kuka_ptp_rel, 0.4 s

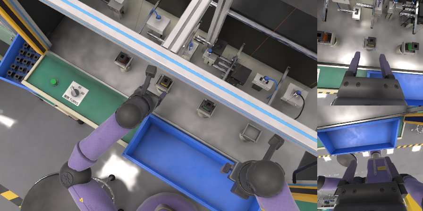R joints 139 -2 -91 50 -52 115 -119, 326 37 344, 0 0 -100, 0 -100 0, 68. L joints 96 76 -68 98 -103 73 22, 443 340 220, 69 1 -73, 0 -100 -1, 47. Torso joints 379. Camera 227 196 1051, 21 13 -97, 52 -86 0

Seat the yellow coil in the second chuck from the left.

R: PTP_REL {A1 -0.13, A2 -0.11, A3 -0.09, A4 -0.33, A5 -0.11, A6 0.05, A7 -0.27}
L: PTP_REL {A1 1.85, A2 3.42, A3 2.19, A4 4.50, A5 2.35, A6 3.98, A7 0.98}
